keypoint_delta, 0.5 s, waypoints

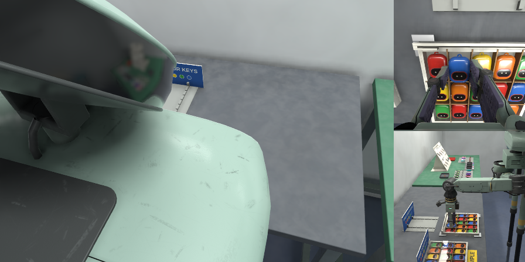R -272 696 634, 0 100 0, 95 0 -31, 39. Base. Camera 736, -7 75 65, 100 9 0

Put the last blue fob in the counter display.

R500501500485500505513500496 B500500500
